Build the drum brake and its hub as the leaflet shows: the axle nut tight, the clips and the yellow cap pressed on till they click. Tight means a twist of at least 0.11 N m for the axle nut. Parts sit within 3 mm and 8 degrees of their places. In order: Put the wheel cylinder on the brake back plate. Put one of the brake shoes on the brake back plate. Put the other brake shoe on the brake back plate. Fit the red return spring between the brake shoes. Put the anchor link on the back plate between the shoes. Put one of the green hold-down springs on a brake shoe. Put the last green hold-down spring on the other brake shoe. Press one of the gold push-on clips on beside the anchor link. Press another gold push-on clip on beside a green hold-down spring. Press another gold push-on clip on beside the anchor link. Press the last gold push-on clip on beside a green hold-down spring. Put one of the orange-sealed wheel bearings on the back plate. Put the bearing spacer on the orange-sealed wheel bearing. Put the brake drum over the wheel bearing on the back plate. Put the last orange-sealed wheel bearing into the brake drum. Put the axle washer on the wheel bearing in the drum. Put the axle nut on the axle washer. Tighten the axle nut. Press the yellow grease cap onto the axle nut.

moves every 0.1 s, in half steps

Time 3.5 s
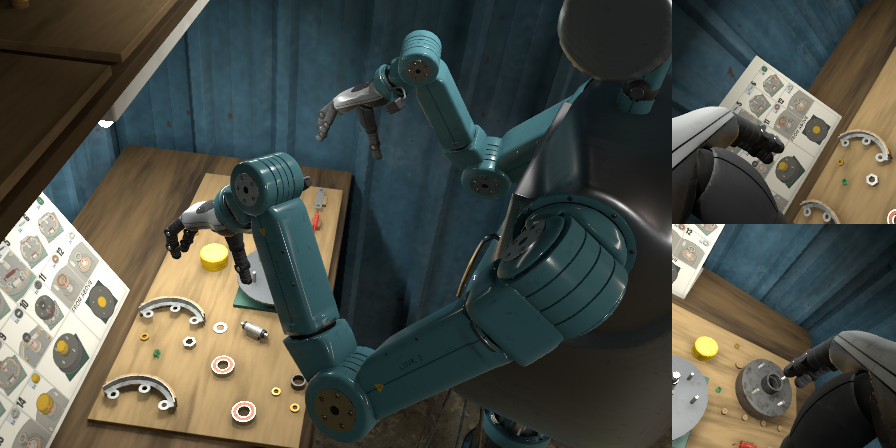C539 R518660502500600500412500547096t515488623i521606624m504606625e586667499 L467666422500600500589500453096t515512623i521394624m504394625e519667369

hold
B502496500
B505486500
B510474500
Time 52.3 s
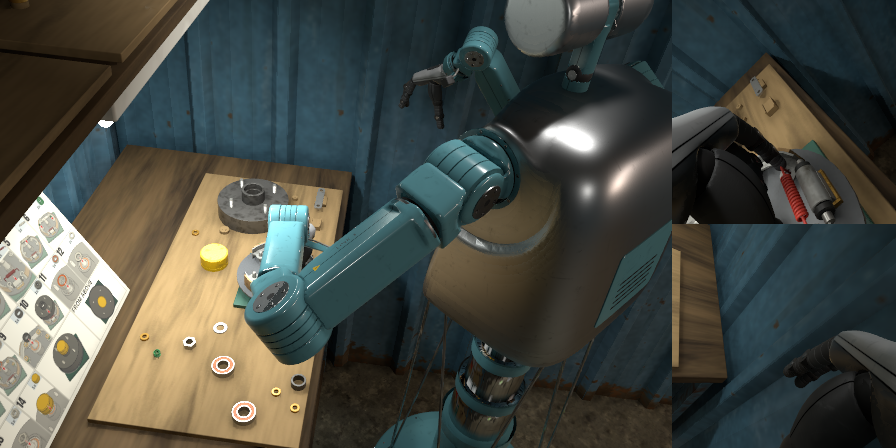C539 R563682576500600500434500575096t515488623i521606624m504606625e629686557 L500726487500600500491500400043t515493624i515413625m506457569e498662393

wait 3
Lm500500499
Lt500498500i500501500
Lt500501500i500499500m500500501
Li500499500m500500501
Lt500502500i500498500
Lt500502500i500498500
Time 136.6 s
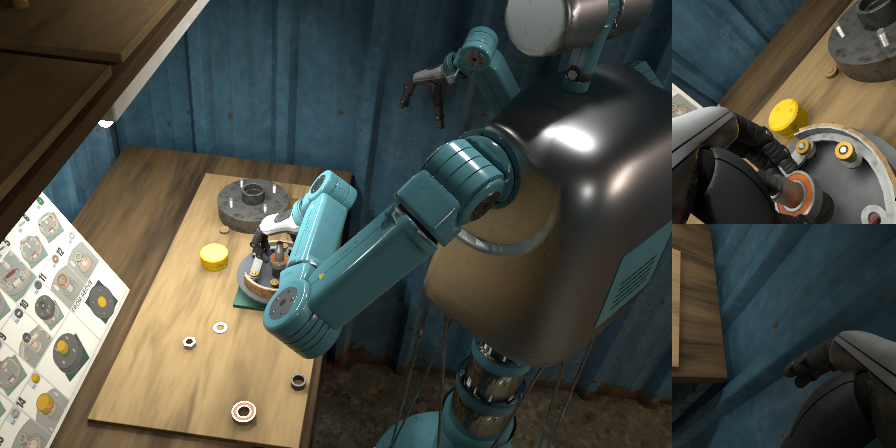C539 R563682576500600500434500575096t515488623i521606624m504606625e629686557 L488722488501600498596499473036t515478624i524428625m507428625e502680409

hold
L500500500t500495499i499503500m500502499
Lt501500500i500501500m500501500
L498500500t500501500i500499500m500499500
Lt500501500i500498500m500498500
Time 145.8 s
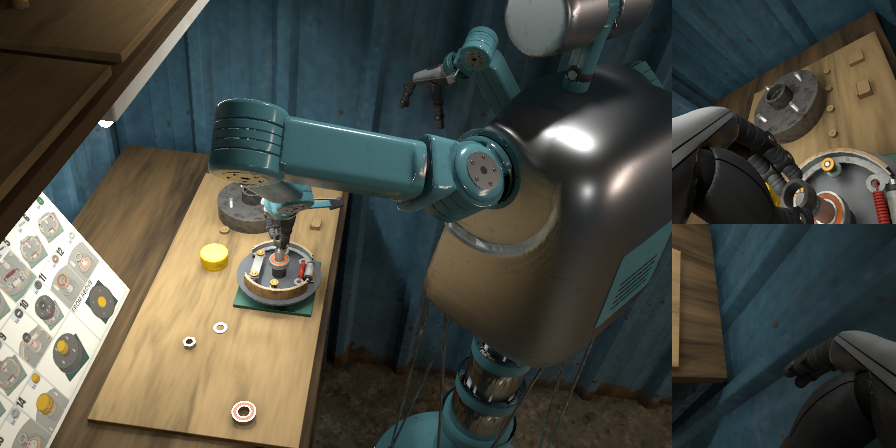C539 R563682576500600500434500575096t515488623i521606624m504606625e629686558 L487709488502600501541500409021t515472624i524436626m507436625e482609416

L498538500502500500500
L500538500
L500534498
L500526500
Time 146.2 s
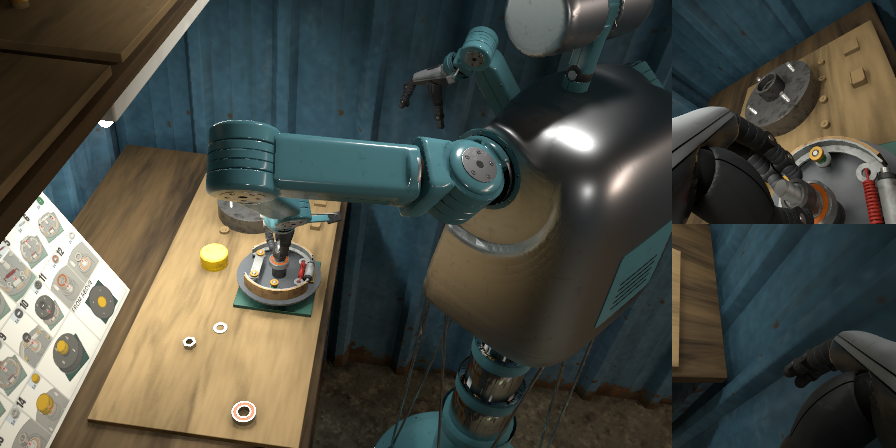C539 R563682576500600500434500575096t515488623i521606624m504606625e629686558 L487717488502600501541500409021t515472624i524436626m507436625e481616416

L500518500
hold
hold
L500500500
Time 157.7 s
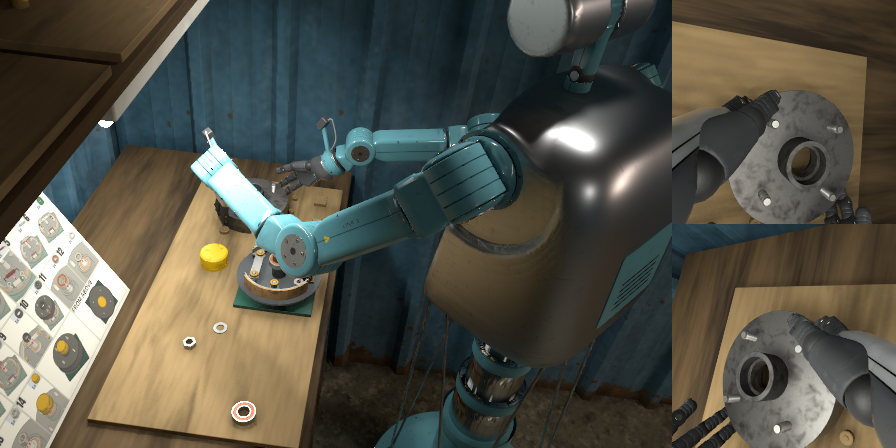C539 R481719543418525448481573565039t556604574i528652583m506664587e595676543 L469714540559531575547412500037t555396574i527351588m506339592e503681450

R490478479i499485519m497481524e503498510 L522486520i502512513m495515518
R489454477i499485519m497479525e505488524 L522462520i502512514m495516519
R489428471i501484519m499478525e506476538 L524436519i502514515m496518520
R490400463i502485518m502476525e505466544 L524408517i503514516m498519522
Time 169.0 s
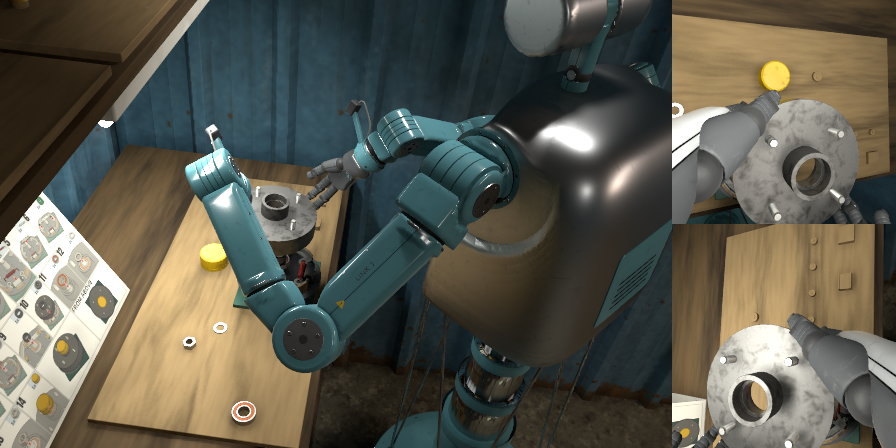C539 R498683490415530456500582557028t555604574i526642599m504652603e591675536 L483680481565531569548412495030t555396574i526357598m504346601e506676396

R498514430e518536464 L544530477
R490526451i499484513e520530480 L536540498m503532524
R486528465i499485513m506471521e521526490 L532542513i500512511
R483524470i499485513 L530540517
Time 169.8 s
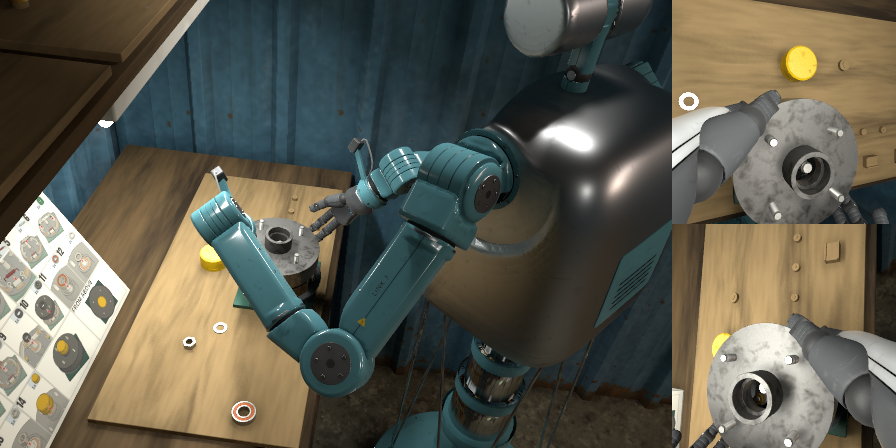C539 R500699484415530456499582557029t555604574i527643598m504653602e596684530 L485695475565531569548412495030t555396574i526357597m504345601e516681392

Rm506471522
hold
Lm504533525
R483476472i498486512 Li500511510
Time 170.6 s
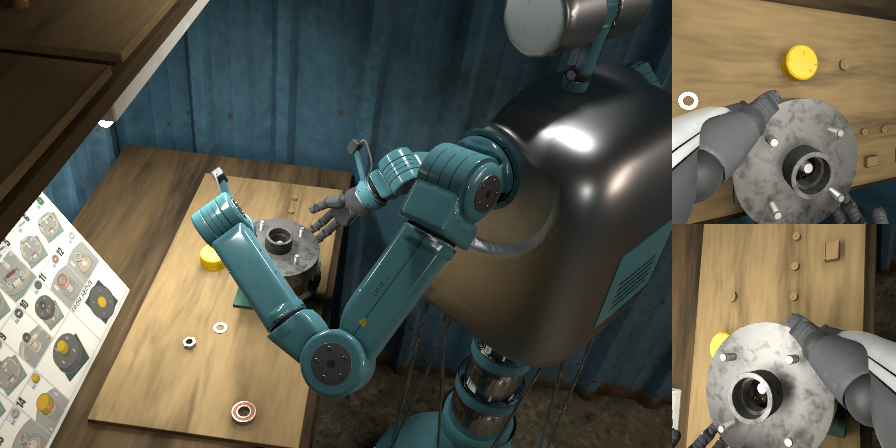C539 R500699484416530456500582557030t555604574i527643597m505654601e596684530 L485695476565531569548412495030t555396574i527357597m505345600e516682392

R481482478487484513500e497492510 L529502527512508479500i500510510
R482482480487484512500m505470523e494488515 L531504527512508479500
R481482478e495490513 L531502525514508480500
R481482476488486515500e497494508 L529498525514510482500i499510510
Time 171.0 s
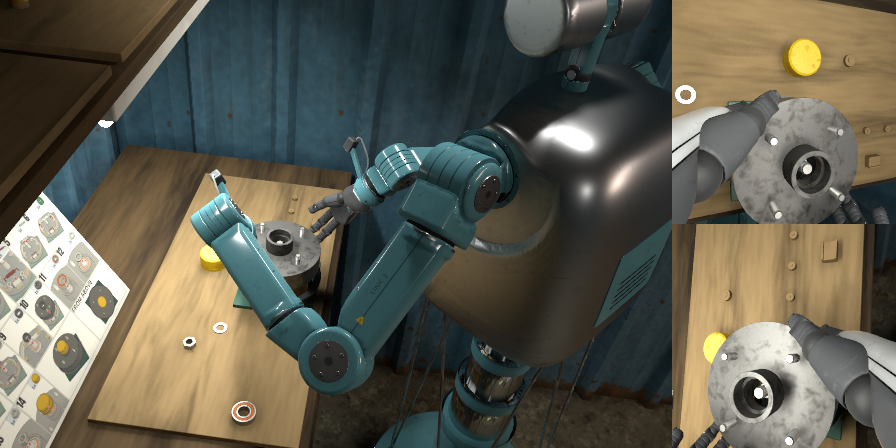C539 R499700486417533454502583556030t555604574i527644596m505655601e595681533 L486697477566530569544410497031t555396574i527357597m505345600e515682393

Rm505469524 L529496523m503534525
hold
hold
Rm505468524
R482478468488488517500 Lm502534525
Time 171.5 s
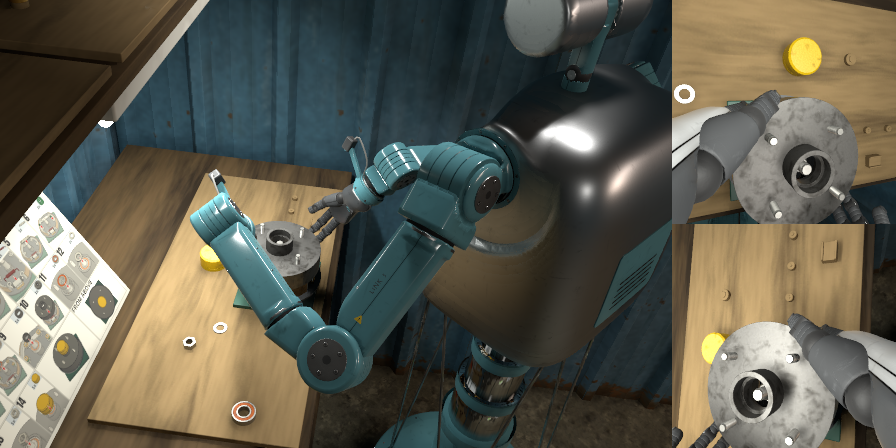C539 R499700486418533453502583555030t555604574i527644596m505654601e595681533 L486697477566530569544410497031t555396574i527356597m505345600e515682393

R482482468488488515500 L528498517516510482500
R482486468i498485514 L528504515
R482490468 L528508517i499511510
R483494470 L528510519
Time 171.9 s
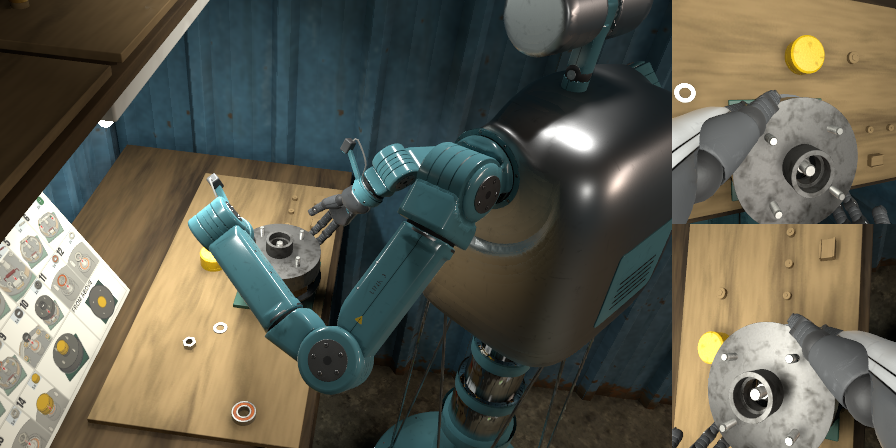C539 R499702486418534453504584555030t555604574i527644597m505654601e595681533 L485699477566529569542409497031t555396574i527356597m504345600e515682393

R483496470 L530510519
R483496470 L530510519
R483496470m504468524 L529512521i500511511
R483496470 L529512521
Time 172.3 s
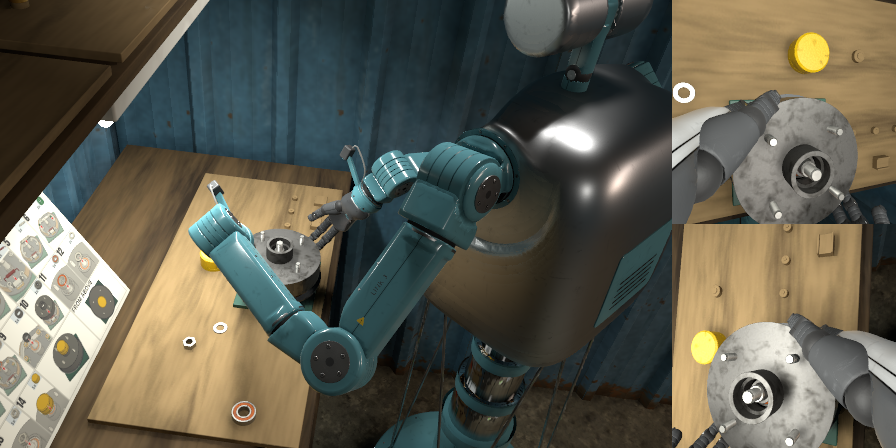C539 R499706486418534453504583555030t555604574i527644597m505654601e596683532 L485703477567529569542409497031t555396574i526357597m504345600e516683394

R483494470 L530510519m503534525
R483492470 L530510519
R483490470 L528508519
R483488470 L529502521m504533525
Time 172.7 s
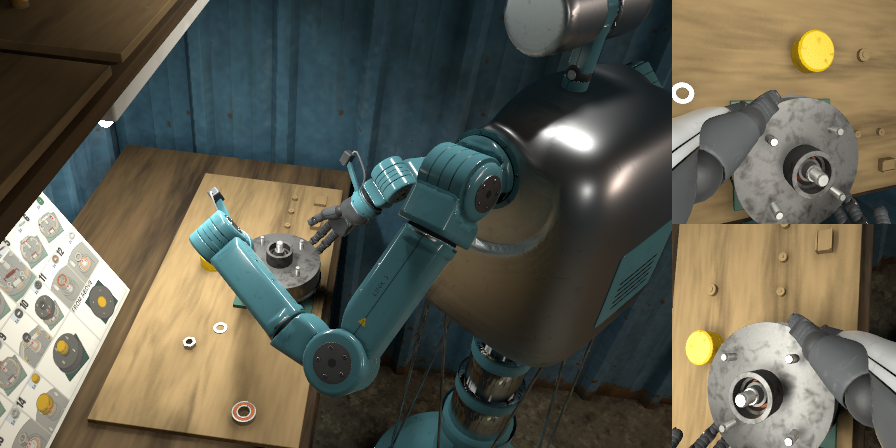C539 R500708486418534453503583555030t555604574i527643597m505654601e597683531 L485706477566529569543410497030t555396574i527357597m504346601e517684394

hold
hold
Li499510509
Li499509509
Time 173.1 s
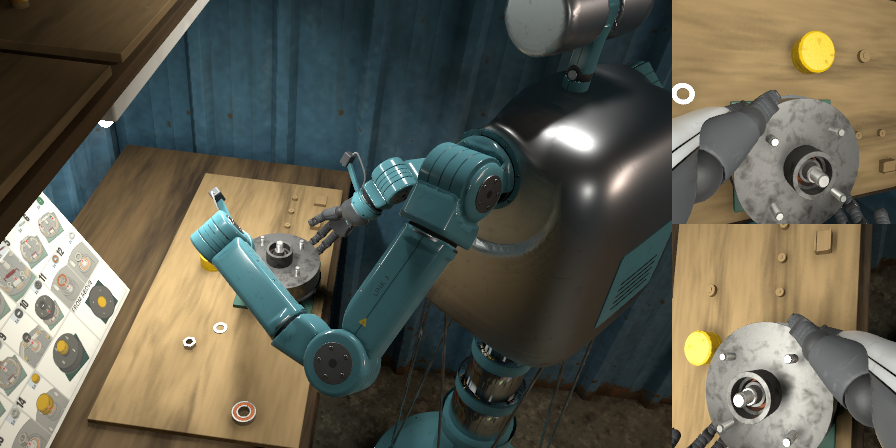C539 R500709486418535454504583556029t555604574i527643598m505653602e597684531 L485706477566530569543410497030t555396574i527358598m505346601e517684394

R485486476490490517500 L524500515515508486500m503532524
R498488482494494517500i497487512m503469523 L513502507511508495500
R511486493498496514500e524520499 L500496496506506503500i498508508m502531523
R523480504503500510500i497489509e528522499 L488480485503502510500
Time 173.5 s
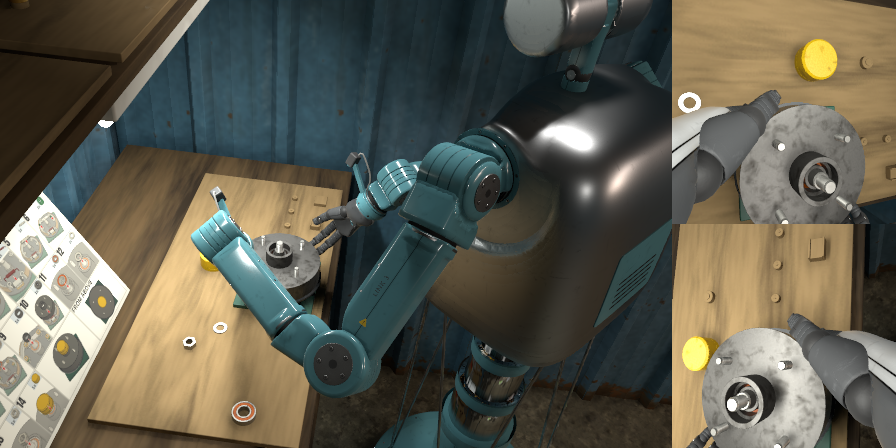C539 R502708487417535456504581558020t555604574i525634606m505643612e599685531 L484706475564535568549413498021t555396574i526365605m505357612e518683393

R528462515509502507500i498491507 L481456474502502516500i499502502m502525517
R523434530510502501500i500501500m502486508e495486527 L476430464498504522500i501494494m502519511
R512422549519498494500i502509493m501497502e469454550 L472424451496510537500i501493493m500497498
R497434577537490486500i502511491m498520487e450414576 L476442430494522557500i501493493m498480487
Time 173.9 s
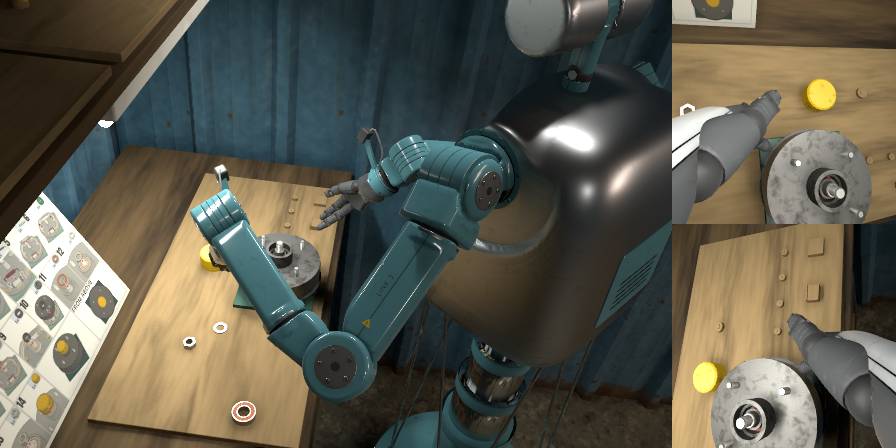C539 R506696495418543462506572569013t556604574i525636605m508628622e597682536 L478693466557551564569427498016t556397574i527359600m507373623e516677387

R483454597550480480500i502508493m497525482e448380592 L485468417492534571500i500496496m498476483
R472472612558472475500i501504495m497520483e459376581 L490484415488542574500t500499500m498484488
R465484615557468473500i500501498m498510490e474398557 L493494424487540564500m499490491
R464490611553464474500i500500499e484422538 L496498444489532544500m499493493
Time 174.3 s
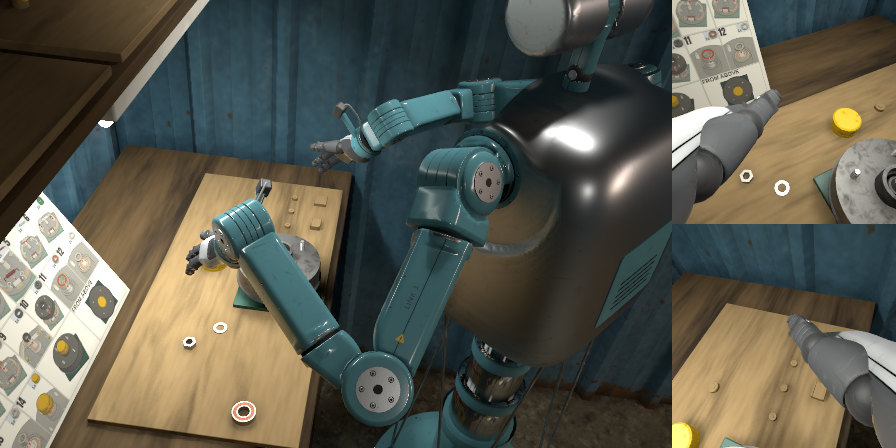C539 R501692518436571470499538592027t556604574i526639602m504652603e589659552 L475691448539580546592467479028t556396574i526356597m504350606e528676378

R470492594545468475500i500504495m500502498e491440525 L496500466491522525500
R479494567532476482500e493460513
R488498538517486490500e497478506 Lm500499499
R494500517508494495500
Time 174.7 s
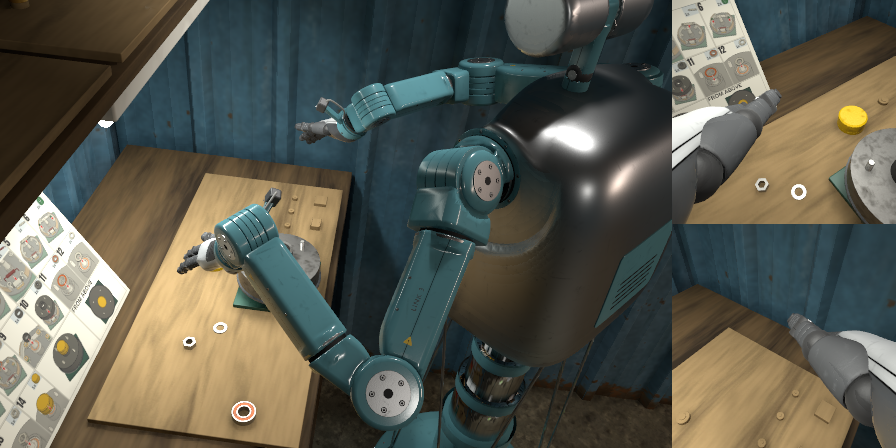C539 R498691531449583477488520597028t555604574i526641601m504654602e587649555 L475691445536584541593473473029t556396574i526356597m504347602e531676376

hold
hold
Ri500499500
Ri501503496 Lt502501501i500501501
Lt517517510i500508509m501505505
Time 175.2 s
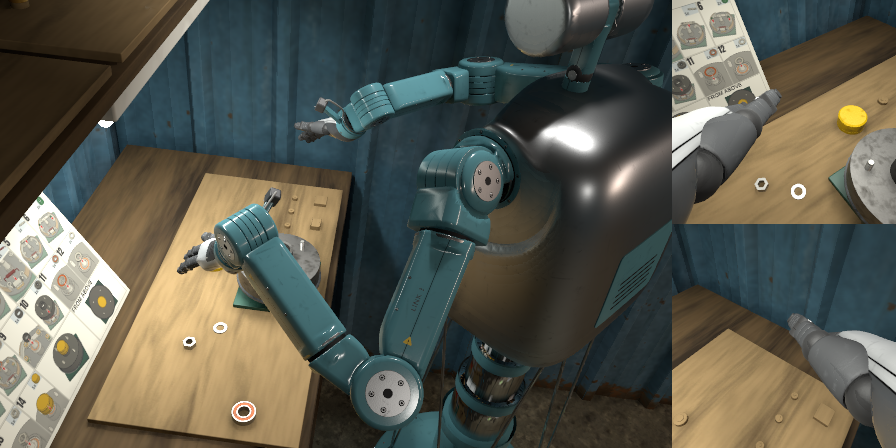C539 R497691531450583477488519597027t555604574i526639602m504654602e587649555 L475691445536584541593473473030t556396574i526357597m504347602e530676376

Lt522545528i499517516m501520515
Lt503573543i498531523m502531520
Ri500503496 Lt461588541i498524516m502538516
Ri500499500 Lt441574522i499516508m501527508
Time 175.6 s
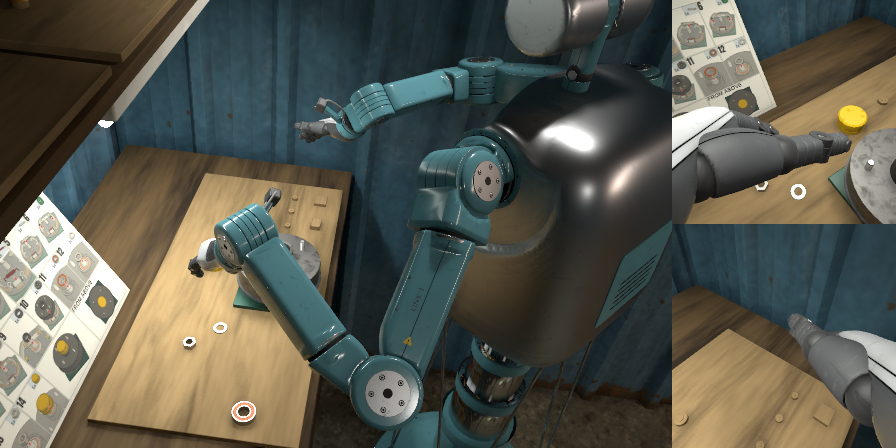C539 R498691531450583477488519597028t555604574i527641600m504654602e587649555 L475691445536584541593473473070t564467618i525384620m506379623e530676376

Ri500503496 Lt453543505i499510504
Lt477521497
Lt491508498
L501506494498502504500t496495500i500504500m500506500
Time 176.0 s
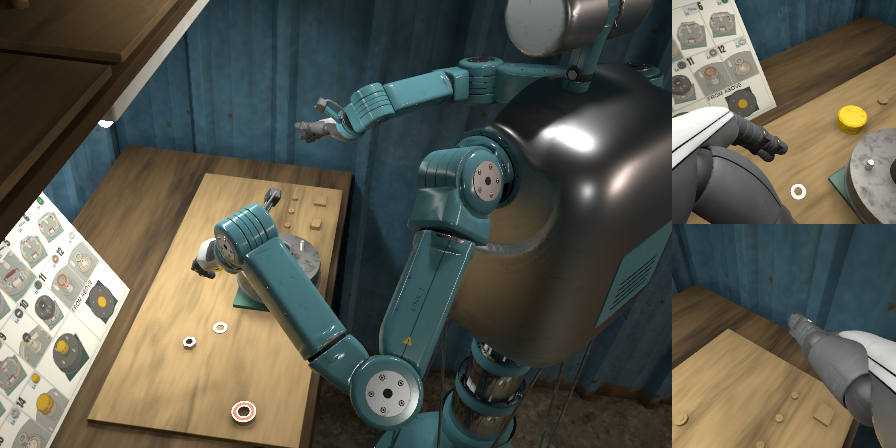C539 R497691531450583477488519597028t555604574i526641601m504654602e587649555 L475691445536584541593473473096t518510624i523398625m506393625e530676376

L504518479495504509500t498488501i500508500m500511500
Ri500499500 L507538459490506515500t499487501i500508499m500513500
Ri500503496 L511562434483510524500t500491500m500513500
L513578418475514529500t500495500i501507499m500512500
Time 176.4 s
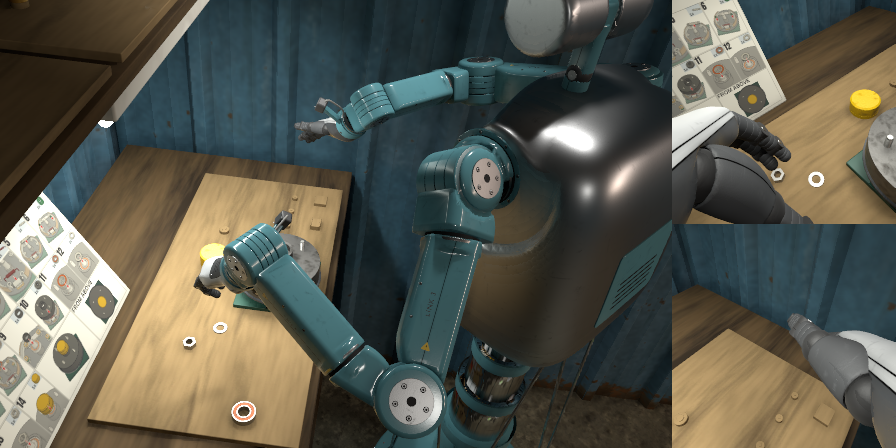C539 R497691531450583477488519597027t555604574i526639602m504654602e587649555 L476700437528590533594482470075t515498626i523408625m506407625e541677374

L514584412471516531500i501511500m500512500
L514586412471516531500t500498498i500511500m500505500
Ri500499500 L514586414471516529500t500492499i500505500m500505500
Ri501502497 L514576424473514525500t500498500m500502500
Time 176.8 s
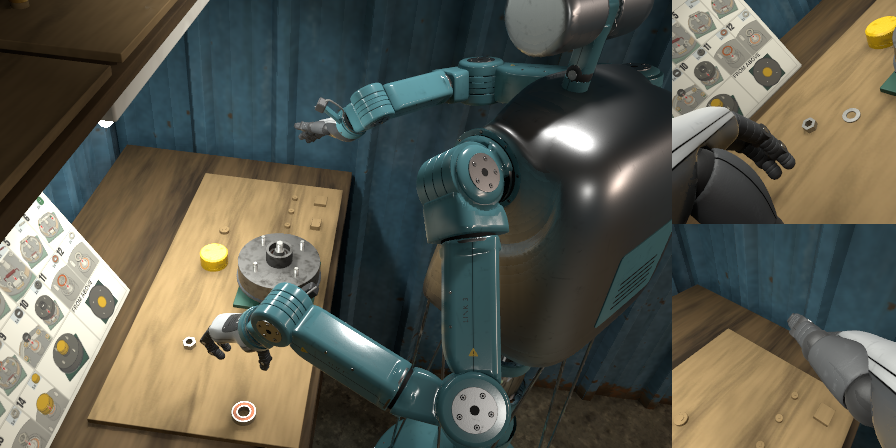C539 R498691531450583477488519597028t555604574i526640601m504654602e587649555 L478718417508599511592496462060t515493624i524419625m506418625e561677373

Ri501503496 L512556444480512518500t500488500i499506500m500508499
L506534465487508512500t500496500i500501500m500502500
Lt500499500i500501500
Lt499500500i500498500
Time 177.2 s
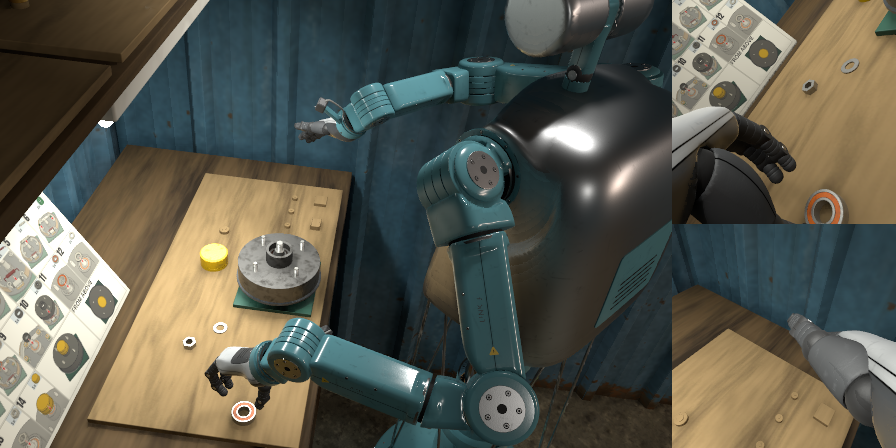C539 R498691531450583477488519597028t555604574i527640601m504654602e587649555 L479726408499600500590501456050t515487624i524421625m506422625e568676373

L500500500t500499500i500499500
Ri500503496
L500506500
L500518502
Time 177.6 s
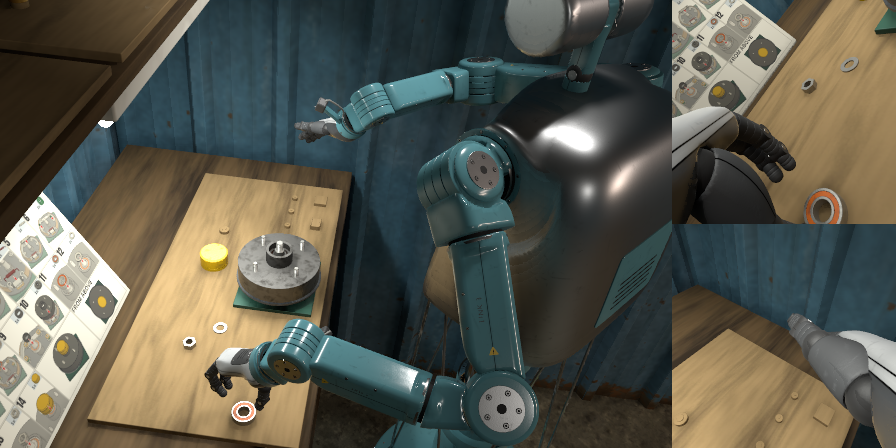C539 R498691531450583477488519597028t555604574i526640601m504654602e587649555 L479727408499600500590501456050t515486624i524421625m506421625e568676373

L500534502
L500546500
L502546500
L502532500
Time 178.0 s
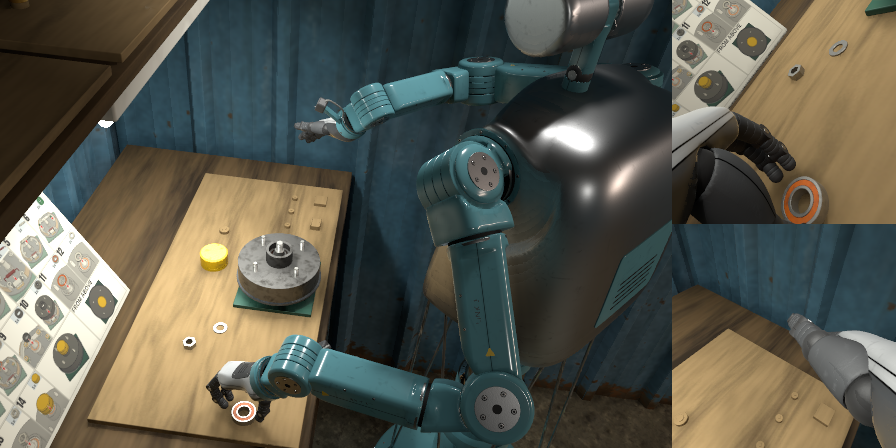C539 R497691531450583477488519597028t555604574i526640601m504654602e587649555 L479736408500600500590500456050t515486624i524421625m506421625e568678376

L500518500
hold
L500502500500500498500
hold
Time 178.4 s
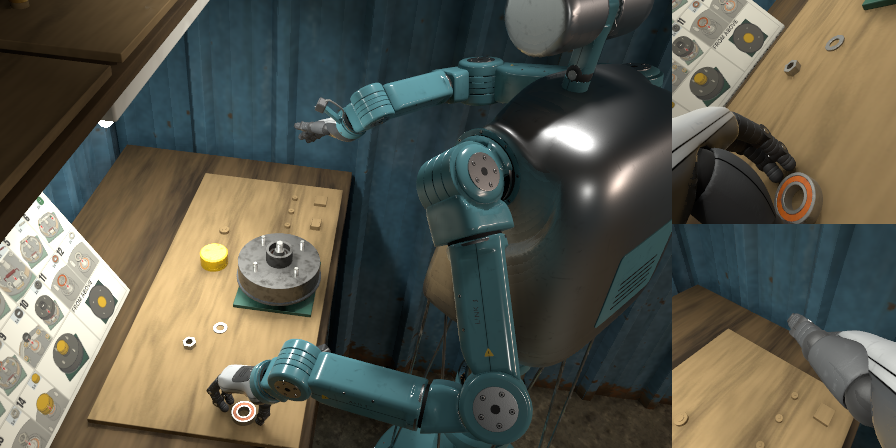C539 R497691531450583477488519597028t555604574i526640601m504654602e587649555 L479738408500600500590500456050t515486624i524421625m506421625e568679376

hold
Lt500495500i500505500m500505500
hold
Lt500495500i500505500m500505500
Lt500496500i500505500m500505500
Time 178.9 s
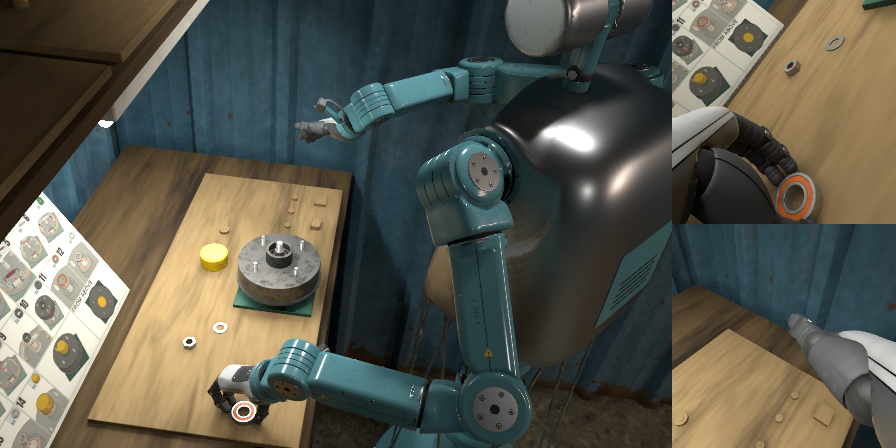C539 R497691531450583477488519597028t555604574i526640601m504654602e587649555 L479738408500600500590500456041t515482624i524425625m506426625e568679376

Lt500496500i500505500m500505500
Lt500501500i500505500m500505500
Lt500497500i500501500m500501500
Lt501492498i500502499m500501499
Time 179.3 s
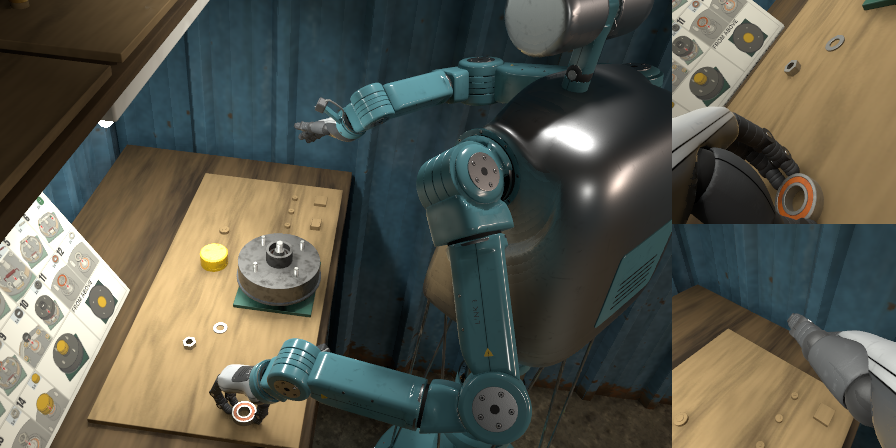C539 R497691531450583477488519597028t555604574i526641601m504654602e587649555 L479738408500600500590500456038t515482625i524429626m506430625e568679376

Lt501487498i500503499m500502499
Lt501489498m500503499
Lt500490498i499506499m500506498
hold
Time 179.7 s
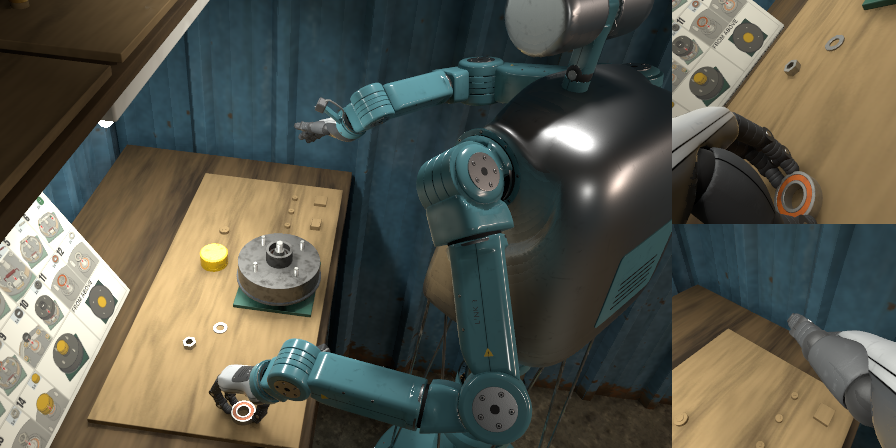C539 R497691531450583477488519597028t555604574i526641601m504654602e587649555 L479738408500600500590500456035t515479624i524428625m506429625e568679376

hold
hold
Ri500499500 L500480502
Ri500503496 L501458506
L504446532500510500500
